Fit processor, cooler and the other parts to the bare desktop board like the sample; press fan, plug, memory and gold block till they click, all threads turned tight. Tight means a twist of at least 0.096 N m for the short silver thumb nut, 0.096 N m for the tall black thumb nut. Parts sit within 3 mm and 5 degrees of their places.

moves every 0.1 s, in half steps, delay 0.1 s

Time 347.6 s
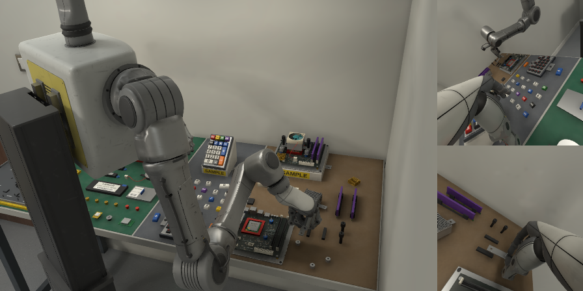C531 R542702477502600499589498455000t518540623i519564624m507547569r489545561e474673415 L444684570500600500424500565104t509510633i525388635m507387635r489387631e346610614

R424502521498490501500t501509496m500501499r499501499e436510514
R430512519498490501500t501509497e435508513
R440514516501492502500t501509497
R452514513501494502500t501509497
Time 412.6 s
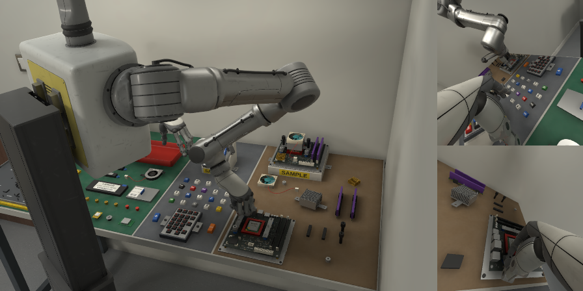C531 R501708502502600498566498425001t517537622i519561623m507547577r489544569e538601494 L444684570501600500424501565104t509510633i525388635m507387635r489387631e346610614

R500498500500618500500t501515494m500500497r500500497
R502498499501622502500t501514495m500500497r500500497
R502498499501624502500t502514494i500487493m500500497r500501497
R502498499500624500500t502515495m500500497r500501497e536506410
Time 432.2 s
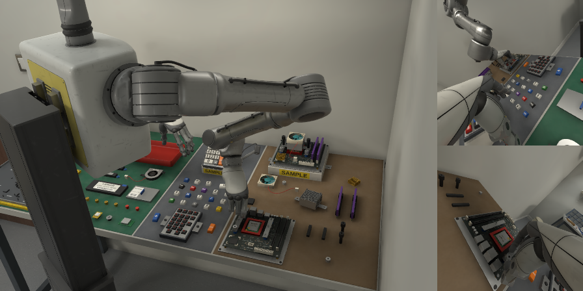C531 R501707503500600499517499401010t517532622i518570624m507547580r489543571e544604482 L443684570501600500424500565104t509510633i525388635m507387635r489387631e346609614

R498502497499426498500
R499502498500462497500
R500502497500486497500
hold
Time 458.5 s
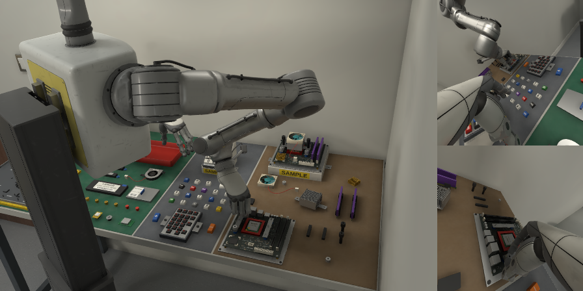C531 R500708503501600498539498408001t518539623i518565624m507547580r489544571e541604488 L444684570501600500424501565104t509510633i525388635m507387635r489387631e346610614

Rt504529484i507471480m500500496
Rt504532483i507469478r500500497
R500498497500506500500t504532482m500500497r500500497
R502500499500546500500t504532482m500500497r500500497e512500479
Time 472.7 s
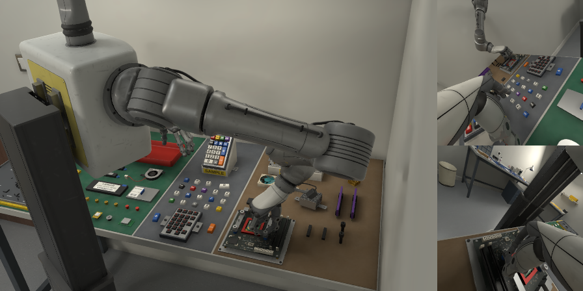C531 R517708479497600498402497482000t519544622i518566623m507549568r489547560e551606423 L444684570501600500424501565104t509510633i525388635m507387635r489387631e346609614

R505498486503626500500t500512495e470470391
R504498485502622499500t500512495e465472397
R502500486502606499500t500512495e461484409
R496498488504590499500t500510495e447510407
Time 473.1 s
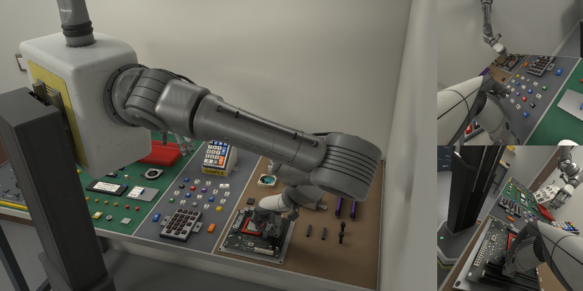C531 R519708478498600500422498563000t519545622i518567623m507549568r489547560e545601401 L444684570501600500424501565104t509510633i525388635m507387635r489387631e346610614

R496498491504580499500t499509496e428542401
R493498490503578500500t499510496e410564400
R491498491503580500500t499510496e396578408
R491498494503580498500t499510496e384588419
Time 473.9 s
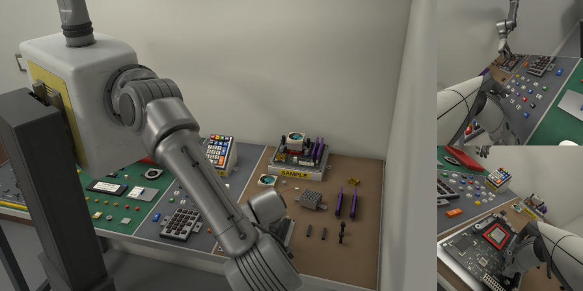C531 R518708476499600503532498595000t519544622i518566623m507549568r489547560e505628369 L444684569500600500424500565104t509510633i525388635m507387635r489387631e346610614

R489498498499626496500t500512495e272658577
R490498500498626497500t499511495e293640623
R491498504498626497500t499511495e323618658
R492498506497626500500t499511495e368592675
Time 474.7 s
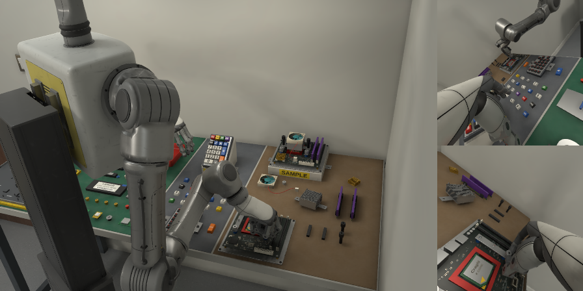C531 R515708476502600500590499456000t519544622i519565623m507549568r489547560e446673411 L444684570501600500424500565104t509510633i525388635m507387635r489387631e346610614

R504496502499496498500t500500499i500501500
R513496498499434498500t500500499e545482408
R514498495500392500500t500500499i500500499e577458345
R511498495500378500500t500501499e600432328
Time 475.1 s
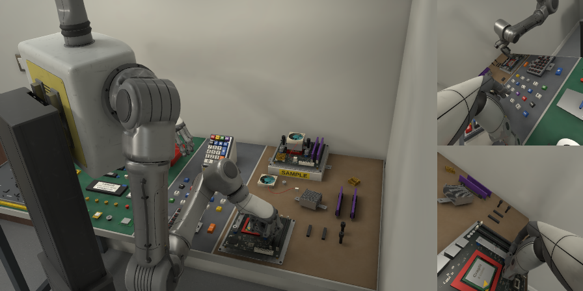C531 R516708477502600499598497481003t518539623i518567623m507549568r489547560e453671403 L443684570501600500424501565104t509510633i525388635m507387635r489387631e346610614

R506498495500376500500t500501499i500502500e620408336
R503498498501374502500i500501500e642386352
R502498499501374502500t501503499i500499500
R502496499504376502500t501504499i500498500e680350414
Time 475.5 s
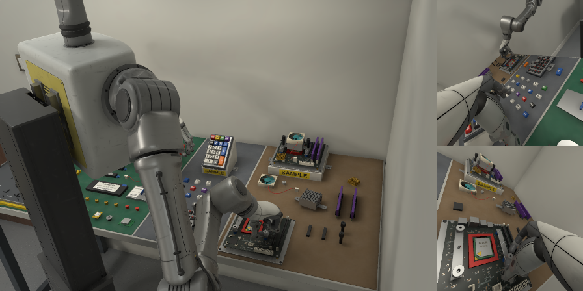C531 R517708477502600500584498554005t518538622i518568623m507549568r489547560e472657380 L444684570501600500424501565104t509510633i525388635m507387635r489387631e346610614

R502496499504376502500i500497500
R502496499502378503500t501504499
R504496499501386504500t501504499
R504496499501400504500e647374563
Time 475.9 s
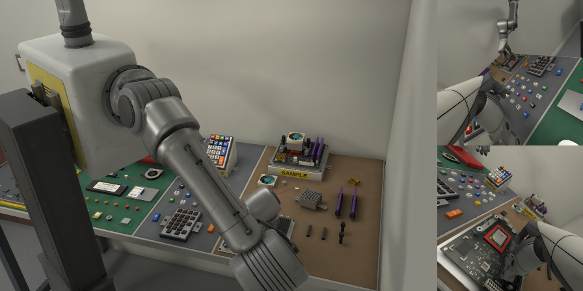C531 R516709478501600501504499600002t518539622i518565623m507549568r489547560e517621373 L444684569500600500424500565104t509510633i525388635m507387635r489387631e346610614

R506496501501410502500t501505499e621396578
R501496502501416502500e609408592
R503494500501422502500e600414603
R500494500500426503500e584428605
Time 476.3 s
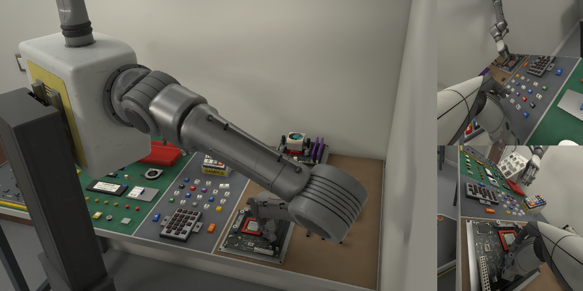C531 R517709477500600502448498585001t518540622i518567623m507549568r489547560e538602389 L444684569500600500424500565104t509510633i525388635m507387635r489387631e346610614

R498496501498422501500t501503499
R495496504496406501500i501497499
R494494505497390502500
R492494503497380502500i501497498
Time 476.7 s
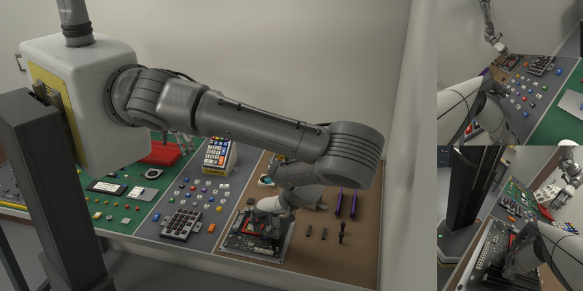C531 R517709477500600501412499547001t518541622i518567624m507549568r489547560e547597404 L444684570500600500424500565104t509510633i525388635m507387635r489387631e346610614

R494496502498376501500i500497498
R494496502497374500500e522522615
R494496502497374500500t501503498
R492496503497374500500e510516616
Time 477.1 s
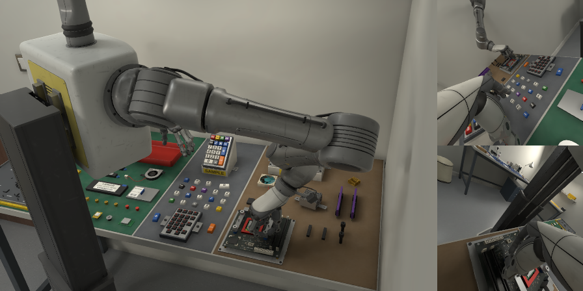C531 R517708477498600501407499464001t518539622i519565622m507549568r489547560e552601423 L444684569500600500424500565104t509510633i525388635m507387635r489387631e346610614

R493496500497374500500e504514608
R492496499496374498500i500499500
R493498498498374497500
R495498496499374498500t501505499i500501501
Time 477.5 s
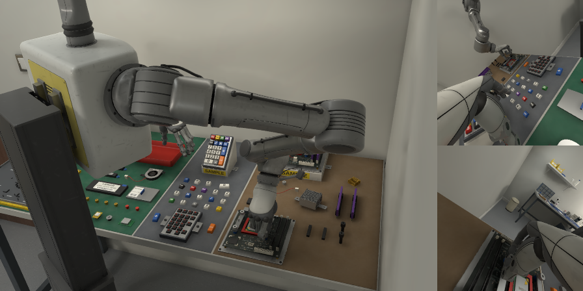C531 R517708477499600498468498405002t518538622i519564622m507549568r489547560e553603443 L444684570500600500424500565104t509510633i525388635m507387635r489387631e346610614

R494498495499376498500t500503499m500498513r500497511e492504567
R495498494499376498500t500506498i500496499m500498511r500497509
R495498494500382497500t501510496i502491496m500500504r500499503
R495498494500422497500t501512496i502490496m500500497r500500497
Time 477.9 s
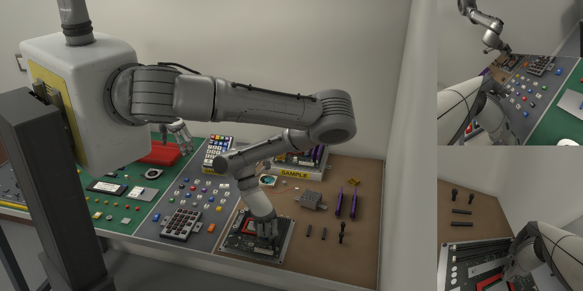C531 R517708477501600498559498420000t518538622i519563622m507547577r489544568e552605458 L443684570501600500424501565104t509510633i525388635m507387635r489387631e346609614

Rt501513496
R499498496500494500500t501513496i501491496m500500497r500500497
R499498496t501513495m500500497r500501497
Rt501512495m500500497r500501497
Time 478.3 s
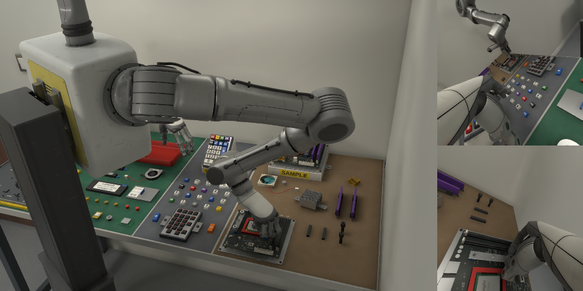C531 R517708477502600498570498429000t518539622i519563622m507547573r489544564e551605459 L444684570500600500424500565104t509510633i525388635m507387635r489387631e346609614

R498498494500508500500t501513495i501490496m500500497r500501497
R499498496500548500500t501514495i502490495m500501497
R499498496500592500500t501514495r500501498
R499498496500618500500t501515494i502490495m500501498r500501499
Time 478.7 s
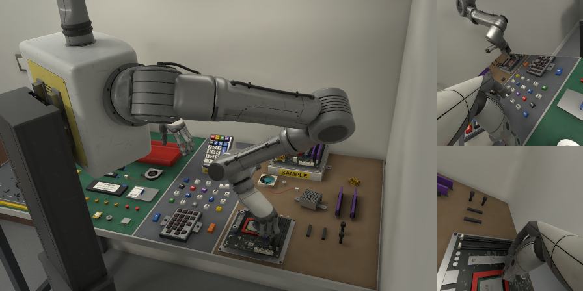C531 R517708477501600498545498411000t518539622i519562622m507547569r489546561e552605457 L444684570501600500424501565104t509510633i525388635m507387635r489387631e346609614

R498498497500624500500t502515494m500501499
R498498497500626500500t502515494
R498498497501626502500t502515494
R498498497501624502500t502515494
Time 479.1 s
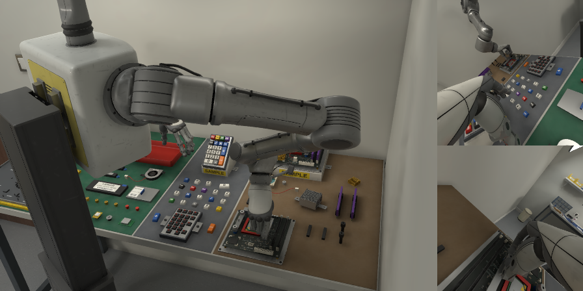C531 R517708478500600498460498408000t518539622i519562622m507548568r489546560e553604444 L444684570501600500424501565104t509510633i525388635m507387635r489387631e346609614

R499498498501624502500t502515494
R499498498501626502500t502515494e495486402
R499498498503626500500t502514494
R499498498503626500500t502514494
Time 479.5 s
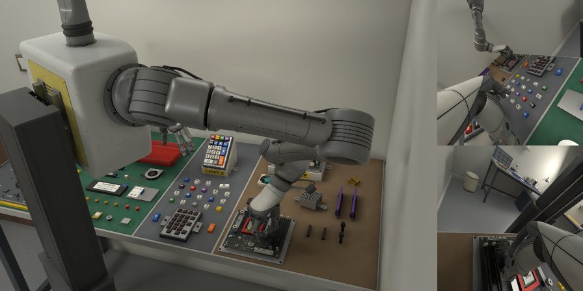C531 R517708478499600499408498461000t518539622i519562622m507548568r489546560e553602430 L444684569501600500424501565104t509510633i525388635m507387635r489387631e346609614

R500498497503624500500t502514494e478480395
R500498497503622500500t502514495
R503498498502620499500
R502498499503604500500e464494413
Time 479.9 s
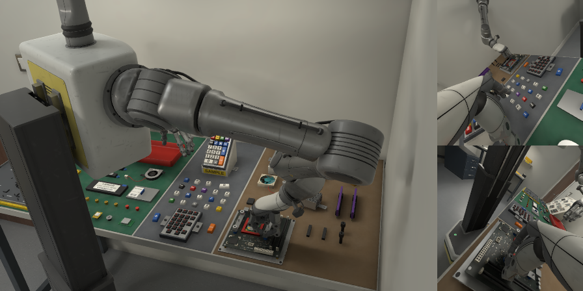C531 R517708478499600500411499545000t518540621i519563622m507548568r489546560e549598409 L444684569501600500424501565104t509510633i525388635m507387635r489387631e346610614

R500498500503588500500e449526409
R500498500503578500500
R499498498504578499500e412572396
R497498500503582498500e397586402
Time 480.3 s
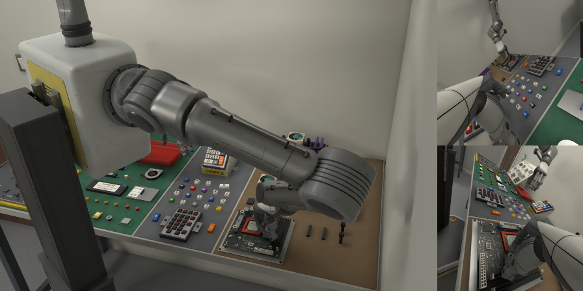C531 R517708477499600500453499588000t518540622i519564623m507548568r489546560e539602391 L444684569501600500424501565104t509510633i525388635m507387635r489387631e346610614

R499498498503586498500e388590414
R498498501503596498500
R498498501503608498500e329640441
R502498499502618496500
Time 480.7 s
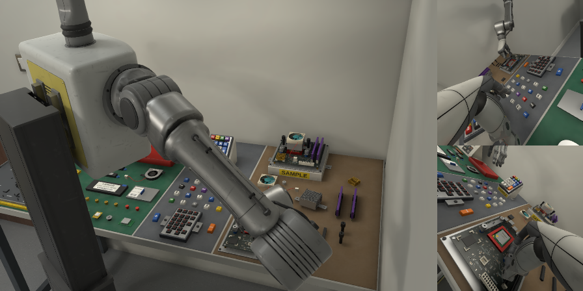C531 R517708477499600501514499599000t518539622i519563622m507548568r489546560e517620373 L444684569500600500424500565104t509510633i525388635m507387635r489387631e346610614

R500498497501624494500
R502498496499626496500e298656563
R502498496498628497500
R500498497498626497500e344620639
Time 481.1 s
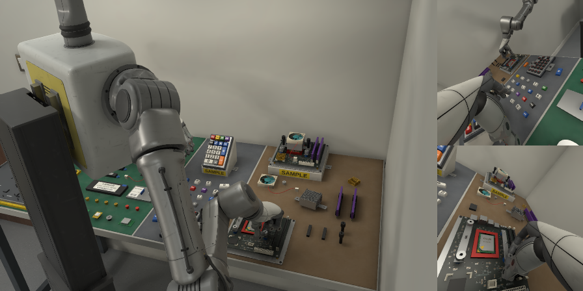C531 R517708477501600502583498555000t518540622i519563622m507548568r489546560e478651374 L443684570501600500424501565104t509510633i525388635m507387635r489387631e346610614

R500498497499626498500
R500498497499624498500e397576674
R499500496497620500500t502514495
R499498496497592500500t501507498i501495498
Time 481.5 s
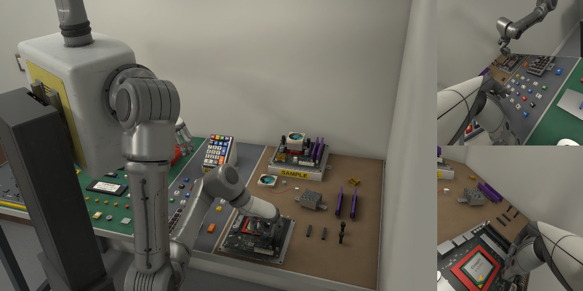C531 R517708477502600501596498472000t518539622i519562622m507548568r489546560e450671404 L443684570501600500424501565104t509510633i525388635m507387635r489387631e346610614

R499498496497550500500t500501500i500501500e485514578
R501500494497488500500t500499500
R504500495499428498500i500501500e540480395
R501498494500390500500t500500499
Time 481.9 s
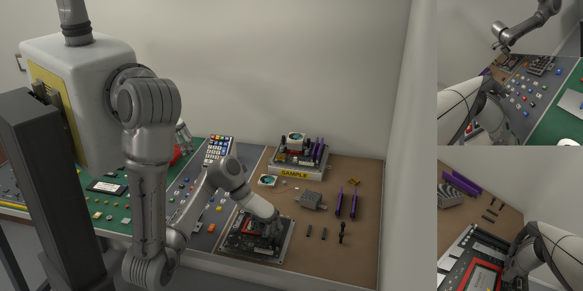C531 R517708477502600499589498454003t517537623i519563622m507548568r489546560e445675420 L444684570501600500424501565104t509510633i525388635m507387635r489387631e346610614

R501498494500376500500t500500499i500502500e594434323
R500500497501374502500i500501500
R501500502501374502500e647388349
R500498503502374503500
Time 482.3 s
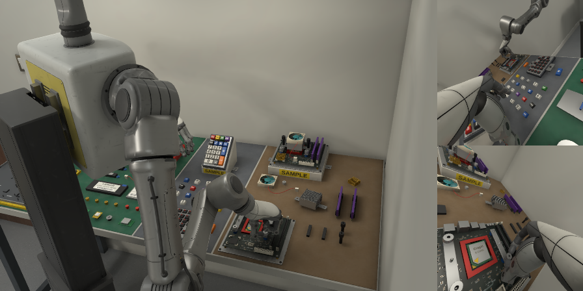C531 R517708477503600499593498536005t517536622i519565623m507548568r489546560e462664388 L444684569501600500424501565104t509510633i525388635m507387635r489387631e346610614

R498496501502374503500
R496496501504374502500e699340454
R496496501502376503500
R500496497501386504500e687346540
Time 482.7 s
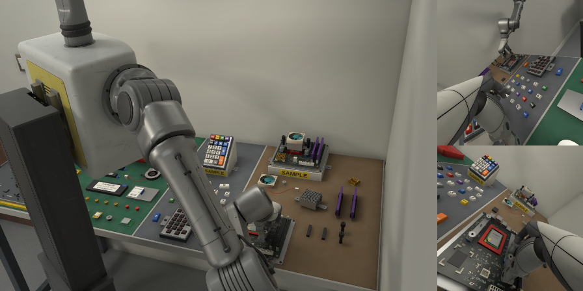C531 R517708478503600501532498595005t517535622i519565622m507548568r489546560e497636370 L444684569500600500424500565104t509510633i525388635m507387635r489387631e346610614

R502496496501400504500t500499500m500500501r500499501e649372562
R500496497502408503500e626390579
R500496497501414504500r500500501e611406592
R500496497500420503500e596420598
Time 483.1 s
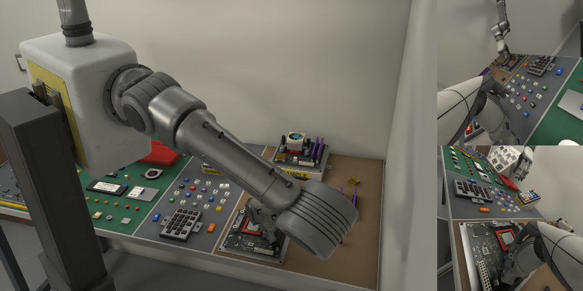C531 R517709478501600502464498593006t517535622i519565623m507548569r489545561e529611380 L444684570500600500424500565104t509510633i525388635m507387635r489387631e346610614

R497496500498422501500e578440597
R496496498498412501500
R493496500497394502500i500498499
R492494499498380504500
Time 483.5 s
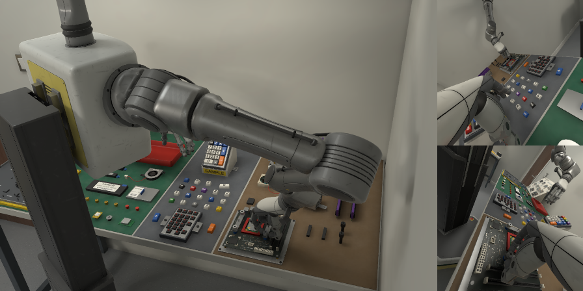C531 R518709478500600502418499557007t517534622i519567623m507548569r489546561e544599399 L444684570500600500424500565104t509510633i525388635m507387635r489387631e346610614

R493494500498374504500i500497499
R496496501497374502500i500498499
R496498501497374500500
R496498501497374500500e515518613
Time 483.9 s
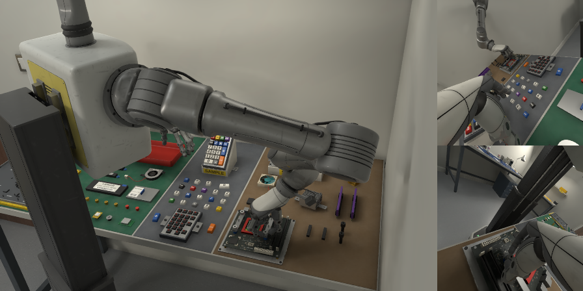C531 R517708478498600501403499475006t517534622i519565622m507548569r489546561e550604418 L444684569500600500424500565104t509510633i525388635m507387635r489387631e346610614

R496498498497374500500i500499500
R496496498497374500500i500500501
R496498495499374498500e500510589
R498498497499374498500e499500590
